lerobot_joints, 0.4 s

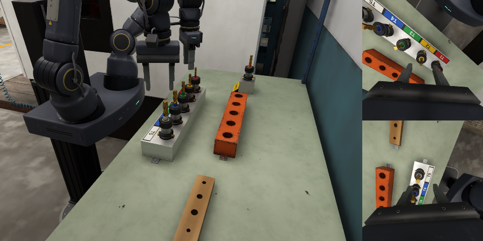R joints -80 39 -91 105 20 72 55, 388 -174 1082, 0 -1 -100, -94 -35 0, 54. L joints 19 33 65 103 -44 82 -88, 394 89 1062, 0 0 -100, -54 84 0, 54. Torso joints 530. Base. Camera 648 -771 1369, -26 81 -53, 95 32 1
{"right_j1.pos": -79.7, "right_j2.pos": 39.2, "right_j3.pos": -90.6, "right_j4.pos": 105.0, "right_j5.pos": 20.0, "right_j6.pos": 72.2, "right_j7.pos": 54.5, "right_grip.pos": 49, "left_j1.pos": 19.1, "left_j2.pos": 33.0, "left_j3.pos": 64.5, "left_j4.pos": 102.8, "left_j5.pos": -43.9, "left_j6.pos": 82.5, "left_j7.pos": -88.0, "left_grip.pos": 49, "t1.pos": 529.8, "forward.pos": 0.0, "left.pos": 0.0, "turn_left.pos": 0.0}

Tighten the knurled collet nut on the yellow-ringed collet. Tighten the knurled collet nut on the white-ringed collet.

{"right_j1.pos": -81.3, "right_j2.pos": 33.6, "right_j3.pos": -87.6, "right_j4.pos": 105.8, "right_j5.pos": 14.2, "right_j6.pos": 70.7, "right_j7.pos": 41.6, "right_grip.pos": 49, "left_j1.pos": 13.2, "left_j2.pos": 26.5, "left_j3.pos": 55.1, "left_j4.pos": 102.5, "left_j5.pos": -37.0, "left_j6.pos": 79.6, "left_j7.pos": -48.6, "left_grip.pos": 49, "t1.pos": 528.9, "forward.pos": 0.0, "left.pos": 0.0, "turn_left.pos": 0.0}
